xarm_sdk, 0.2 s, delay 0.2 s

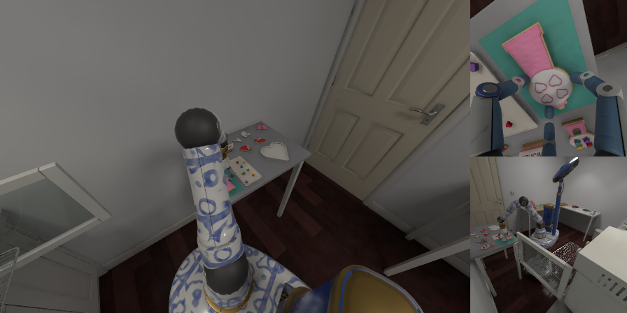R 331 -349 28, 0 -1 -100, 98 18 0, 71, tips 0 -42 146, 41 23 147, -35 22 146. Base. Head -58 43. Camera -16 80 677, 39 -63 -68, -85 -53 0
arm.set_servo_cartesian([330.5, -348.7, 27.7, 179.8, 0.4, 100.6])
arm.set_gripper_position(422)
arm.move_thumb(0.0, -41.7, 146.3)
arm.move_index(41.3, 23.0, 146.6)
arm.move_middle(-34.6, 21.9, 146.3)
base.move(0.0, 0.0, 0.0)
head.move(-58.1, 42.6)

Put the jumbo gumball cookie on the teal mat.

arm.set_servo_cartesian([330.4, -349.1, 18.0, 179.8, 0.5, 100.7])
arm.set_gripper_position(334)
arm.move_thumb(1.0, -34.7, 145.2)
arm.move_index(27.9, 14.8, 144.1)
arm.move_middle(-28.7, 21.3, 145.3)
base.move(0.1, 0.0, 0.0)
